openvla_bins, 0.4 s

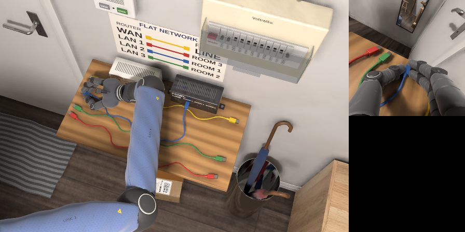R -338 -88 1579, -79 -2 61, 8 -99 8, 7, tips 0 -16 177, 15 12 178, -15 16 179. Base. Camera 1432, 0 -40 -91

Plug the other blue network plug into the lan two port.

128 128 128 128 128 128 0 128 137 125 128 123 126 128 122 125 128 128 128
